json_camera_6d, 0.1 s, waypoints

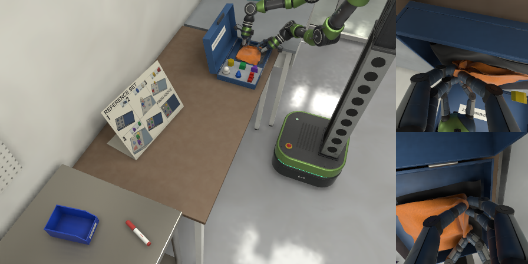R 304 -554 2112, 9 49 87, 42 -81 41, 0, tips 0 0 143, 12 17 144, -12 12 147. L 383 -526 2089, -62 9 78, -42 81 -42, 0, tips 0 1 142, 12 -17 144, -12 -10 148. Base. Camera 1363, -1 -62 -78
{"right": {"position": [0.304, -0.554, 2.112], "rotation": [-0.903, -0.327, 0.279, 0.420, -0.807, 0.415], "gripper": 0.000, "thumb": [0.000, 0.000, 0.143], "index": [0.012, 0.017, 0.144], "middle": [-0.012, 0.012, 0.147]}, "left": {"position": [0.383, -0.526, 2.089], "rotation": [0.667, 0.586, 0.460, -0.417, 0.805, -0.422], "gripper": 0.000, "thumb": [0.000, 0.001, 0.142], "index": [0.012, -0.017, 0.144], "middle": [-0.012, -0.010, 0.148]}, "base": [0.000, 0.000, 0.000]}

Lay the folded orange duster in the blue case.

{"right": {"position": [0.304, -0.554, 2.113], "rotation": [-0.905, -0.332, 0.265, 0.418, -0.809, 0.414], "gripper": 0.014, "thumb": [0.000, -0.019, 0.145], "index": [0.012, 0.019, 0.146], "middle": [-0.012, 0.018, 0.146]}, "left": {"position": [0.386, -0.526, 2.091], "rotation": [0.670, 0.585, 0.457, -0.418, 0.806, -0.419], "gripper": 0.014, "thumb": [0.000, 0.019, 0.145], "index": [0.012, -0.019, 0.146], "middle": [-0.012, -0.018, 0.146]}, "base": [0.000, -0.001, 0.000]}
